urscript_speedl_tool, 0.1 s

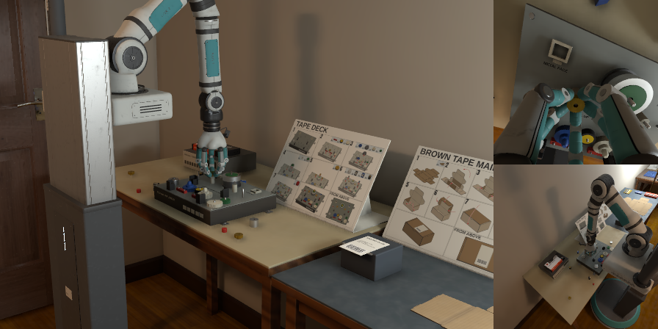R -119 593 2077, 0 100 1, 10 1 -99, 19, tips 0 -18 146, 18 -6 147, 11 14 146, -10 14 146, -16 -5 147. Base. Camera 1484, 0 26 96, 100 0 0

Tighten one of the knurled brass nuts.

speedl(in_tool([-0.004, -0.002, 0.001, 0.04, -0.01, 1.98]), a=5)
rq_move(247)
set_thumb([0.000, 0.000, 0.000])
set_index([0.000, 0.000, 0.000])
set_middle([0.000, 0.000, 0.000])
set_ring([0.000, 0.000, 0.000])
set_little([0.000, 0.000, 0.000])
set_base([0.000, 0.000, 0.00])
